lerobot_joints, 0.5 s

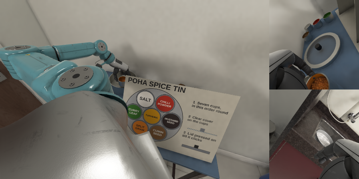R joints 7 94 -13 120 49 -73 88, 415 -500 1000, 0 -1 -100, 67 -74 0, 96, tips 15 -12 123, 21 106 124, 4 106 125. L joints 101 131 -106 105 113 -53 -52, 214 584 967, 0 0 -100, -96 26 0, 35, tips 15 -13 124, 15 -81 125, 6 -45 63. Torso joints 340. Base. Head 68 45. Camera 87 76 1398, 26 66 -71, 93 -37 0
{"right_j1.pos": 7.2, "right_j2.pos": 94.0, "right_j3.pos": -13.2, "right_j4.pos": 120.2, "right_j5.pos": 49.3, "right_j6.pos": -73.3, "right_j7.pos": 87.8, "right_grip.pos": 100, "right_thumb_x.pos": 15.1, "right_thumb_y.pos": -11.9, "right_thumb_z.pos": 123.1, "right_index_x.pos": 21.2, "right_index_y.pos": 105.6, "right_index_z.pos": 124.3, "right_middle_x.pos": 4.1, "right_middle_y.pos": 106.2, "right_middle_z.pos": 125.3, "left_j1.pos": 100.8, "left_j2.pos": 130.8, "left_j3.pos": -105.6, "left_j4.pos": 105.1, "left_j5.pos": 112.6, "left_j6.pos": -53.4, "left_j7.pos": -52.0, "left_grip.pos": 37, "left_thumb_x.pos": 14.9, "left_thumb_y.pos": -12.6, "left_thumb_z.pos": 124.4, "left_index_x.pos": 15.4, "left_index_y.pos": -80.7, "left_index_z.pos": 125.4, "left_middle_x.pos": 6.3, "left_middle_y.pos": -44.7, "left_middle_z.pos": 62.5, "t1.pos": 339.6, "forward.pos": 0.0, "left.pos": 0.0, "turn_left.pos": 0.0, "pan.pos": 68.1, "tilt.pos": 45.0}

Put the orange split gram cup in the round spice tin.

{"right_j1.pos": 7.2, "right_j2.pos": 94.0, "right_j3.pos": -13.2, "right_j4.pos": 120.2, "right_j5.pos": 49.3, "right_j6.pos": -73.2, "right_j7.pos": 87.8, "right_grip.pos": 100, "right_thumb_x.pos": 15.0, "right_thumb_y.pos": -11.9, "right_thumb_z.pos": 123.1, "right_index_x.pos": 21.2, "right_index_y.pos": 105.6, "right_index_z.pos": 124.3, "right_middle_x.pos": 4.0, "right_middle_y.pos": 106.1, "right_middle_z.pos": 125.3, "left_j1.pos": 99.6, "left_j2.pos": 129.9, "left_j3.pos": -105.8, "left_j4.pos": 105.1, "left_j5.pos": 110.1, "left_j6.pos": -49.1, "left_j7.pos": -45.8, "left_grip.pos": 21, "left_thumb_x.pos": 15.4, "left_thumb_y.pos": -24.2, "left_thumb_z.pos": 123.4, "left_index_x.pos": 16.2, "left_index_y.pos": -70.2, "left_index_z.pos": 124.5, "left_middle_x.pos": 6.3, "left_middle_y.pos": -44.7, "left_middle_z.pos": 62.4, "t1.pos": 339.7, "forward.pos": -0.1, "left.pos": 0.1, "turn_left.pos": 0.0, "pan.pos": 68.1, "tilt.pos": 45.0}
